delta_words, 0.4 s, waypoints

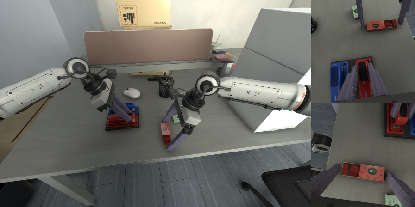R 50 433 307, -40 91 -3, -7 1 100, 125. L -120 396 371, 47 88 6, 12 0 -99, 26. Base. Head -5 41. Camera 450, 0 66 75, 100 0 0

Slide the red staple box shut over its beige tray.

R right 1 open 1 L left 2 down 2 tipright 2 close 2 B500500500
